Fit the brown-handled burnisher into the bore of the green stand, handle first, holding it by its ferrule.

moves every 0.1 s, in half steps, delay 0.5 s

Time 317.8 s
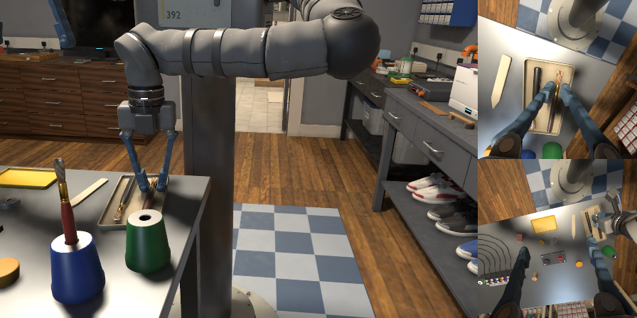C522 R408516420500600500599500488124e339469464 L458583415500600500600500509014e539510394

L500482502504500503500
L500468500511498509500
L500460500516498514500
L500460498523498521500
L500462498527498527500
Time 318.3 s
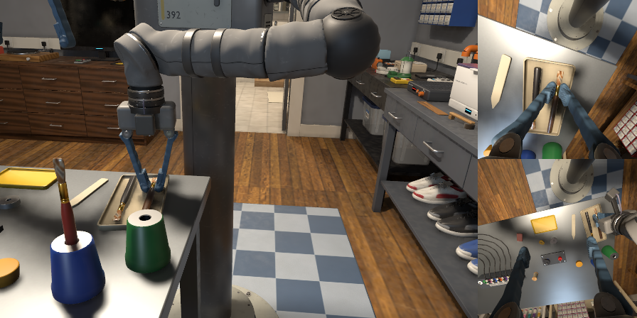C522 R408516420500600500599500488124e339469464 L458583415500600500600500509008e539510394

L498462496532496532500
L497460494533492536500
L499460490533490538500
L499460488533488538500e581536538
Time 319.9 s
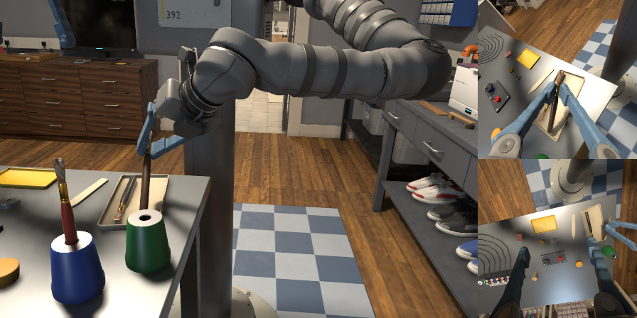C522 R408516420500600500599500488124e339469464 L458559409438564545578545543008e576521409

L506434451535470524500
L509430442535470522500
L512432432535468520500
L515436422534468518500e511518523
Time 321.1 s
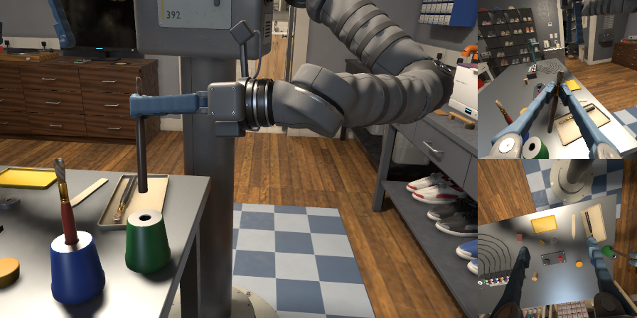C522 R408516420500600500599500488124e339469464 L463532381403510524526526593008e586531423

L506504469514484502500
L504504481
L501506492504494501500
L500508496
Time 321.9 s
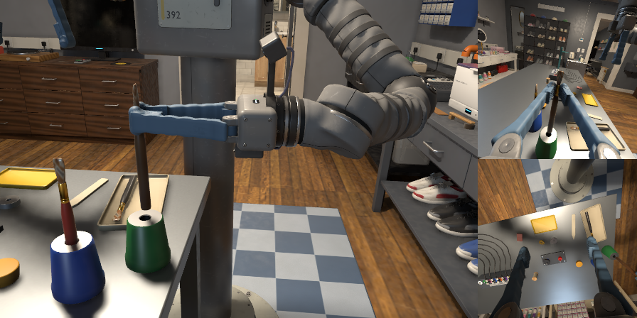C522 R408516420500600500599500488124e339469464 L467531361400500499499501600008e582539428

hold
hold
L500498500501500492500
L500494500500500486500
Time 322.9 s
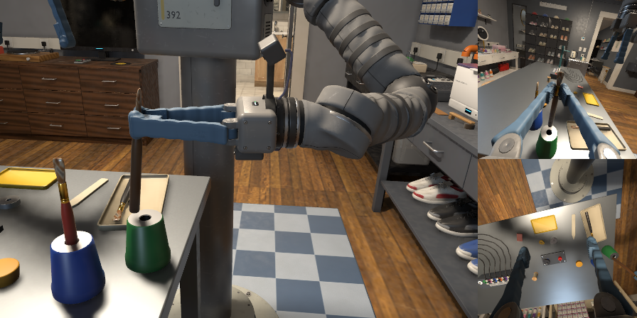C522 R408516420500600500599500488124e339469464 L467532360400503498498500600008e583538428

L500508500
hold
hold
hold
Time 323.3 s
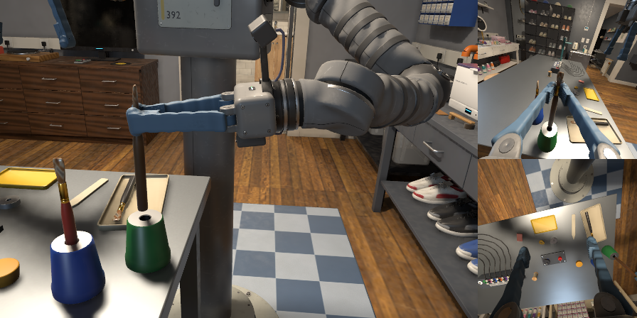C522 R408516420500600500599500488124e339469464 L467532361401512498498500600008e586532425

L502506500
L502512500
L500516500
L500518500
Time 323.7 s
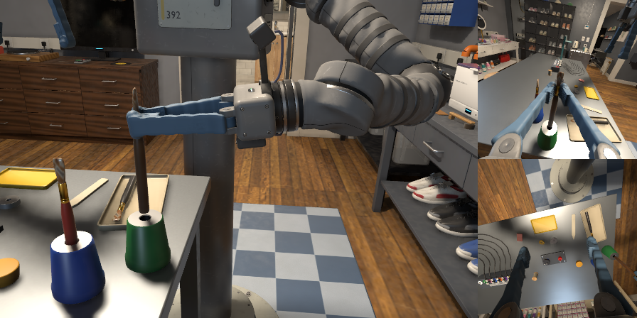C522 R408516420500600500599500488124e339469464 L467533361401513498498500600008e586532425

L500524500
L500532500
L500544500
L500552500
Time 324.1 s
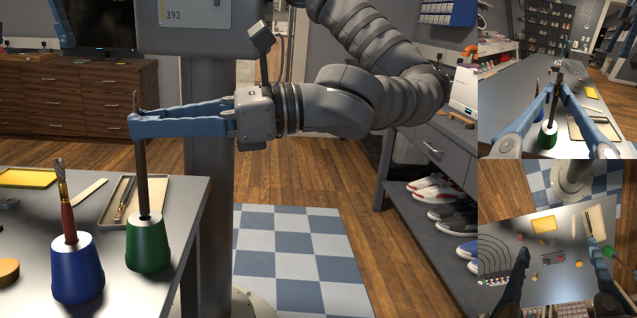C522 R408516420500600500599500488124e339469464 L467534361401513498498500600008e586533425

L500556500
L500554500
L500542500
L500534500
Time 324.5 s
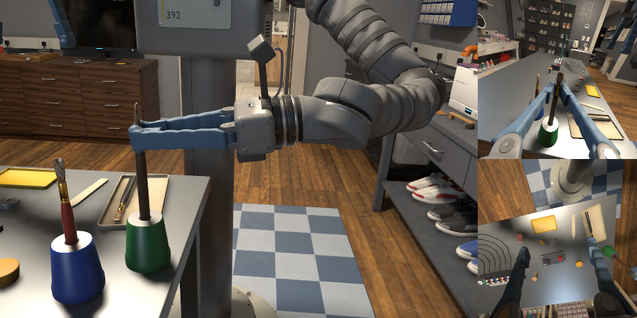C522 R408516420500600500599500488124e339469464 L467538361401513498498500600008e585534426

hold
L500510500500500498500
hold
hold
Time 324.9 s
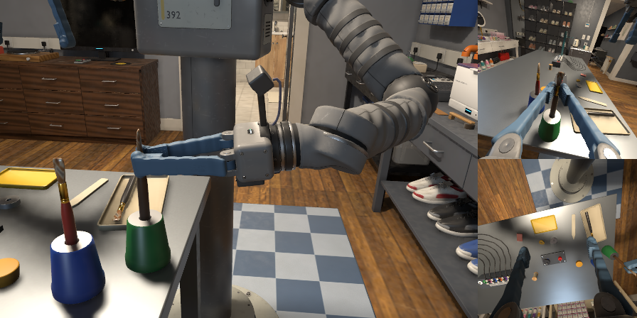C522 R408516420500600500599500488124e339469464 L467547361401513498498500600008e583538428

hold
L500502500500500500529
hold
hold
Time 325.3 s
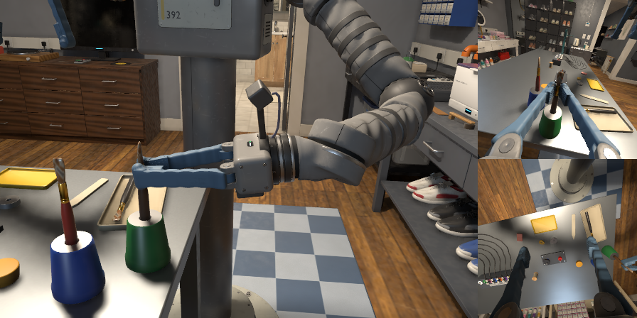C522 R408516420500600500599500488124e339469464 L467550361401513498498500600008e582540429

hold
hold
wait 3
L512498501500500500513
L532496500
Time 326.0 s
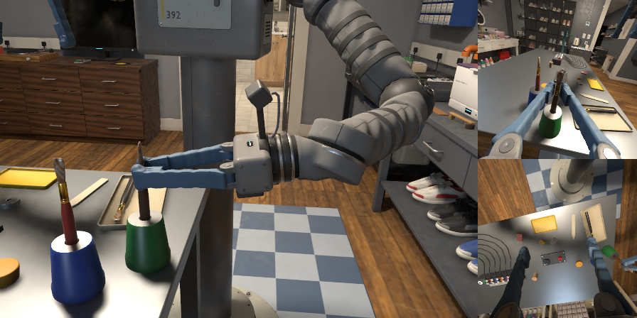C522 R408516420500600500599500488124e339469464 L467550361401513498498500600021e582540429

L564488500500500500512
L597476500
L605466501500500500513
L593460501e550476526
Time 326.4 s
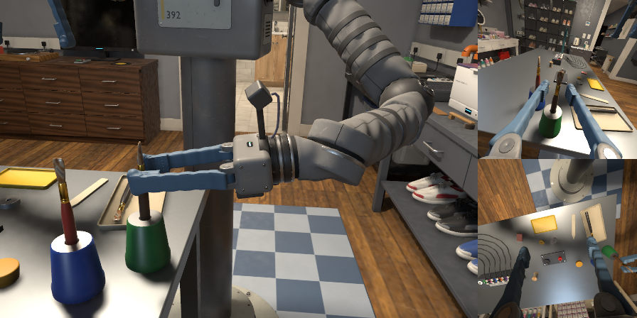C522 R408516420500600500599500488124e339469464 L467550361401513498498500600037e582540429

L563464502e529490521
hold
L514490500
hold
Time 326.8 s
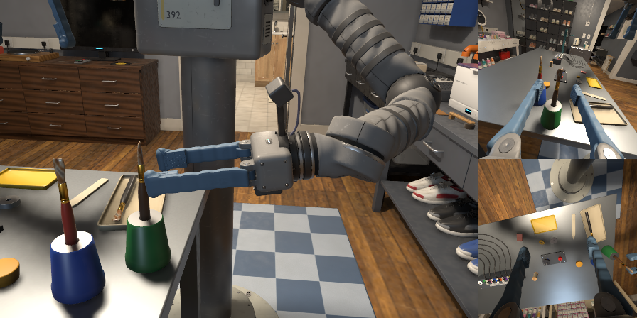C522 R408516420500600500599500488124e339469464 L475549361401513498498500600062e587537431

hold
hold
hold
hold
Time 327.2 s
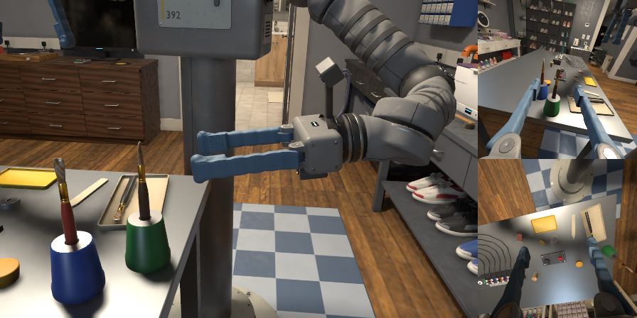C522 R408516420500600500599500488124e339469464 L488543361401514497497500600075e594534435

hold
hold
hold
hold
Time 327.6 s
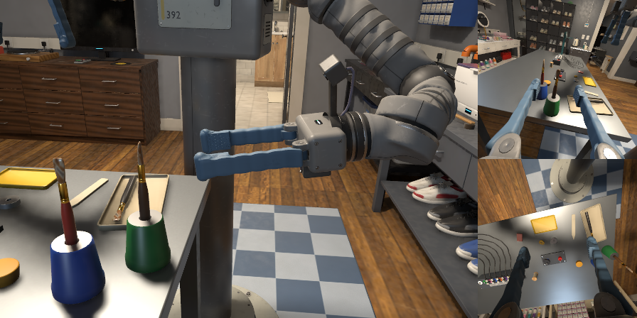C522 R408516420500600500599500488124e339469464 L488543361401514498498500600075e594534435

hold
hold
hold
hold
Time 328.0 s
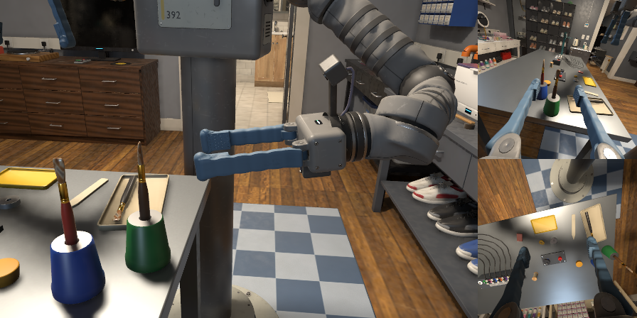C522 R408516420500600500599500488124e339469464 L488543361401513498498500600075e594534435

done
